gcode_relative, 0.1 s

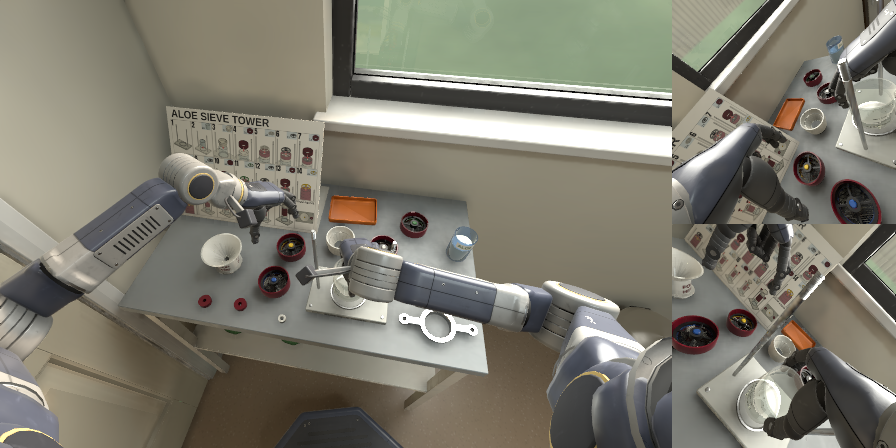R 424 -66 100, 0 0 -100, 100 0 0, 70, tips 15 5 124, 24 90 125, 6 90 125, -10 42 56, -22 42 51. L 535 94 154, 0 -1 -100, -64 77 -1, 92, tips 15 7 124, 24 -100 125, 6 -100 125, -10 -41 66, -21 -39 59. Base. Head -5 52. Camera 108 -7 684, 62 -6 -78, -9 -100 0

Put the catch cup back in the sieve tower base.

T1 G91 G1 X0.0 Y0.0 Z0.0 A0.0 B0.0 C0.0 S55.0
T2 G91 G1 X0.0 Y0.0 Z0.0 A0.0 B0.0 C0.0 S92.2
